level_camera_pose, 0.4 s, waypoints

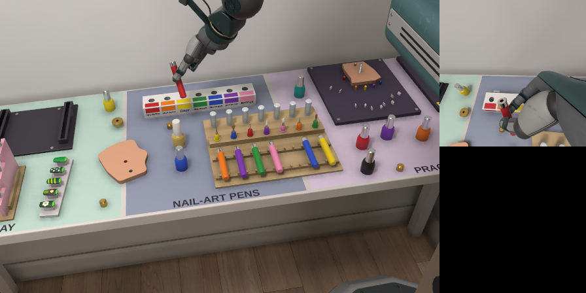R -112 548 812, -64 70 -31, 7 46 89, 2, tips 15 35 124, 16 58 125, 7 45 63. Base. Camera 674, -3 68 73, 100 5 0
R472637453436570469507546589002t500500500i500500500m500500500 B500500500

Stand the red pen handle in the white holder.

R456641463421559482485509598000t502515495i502486495
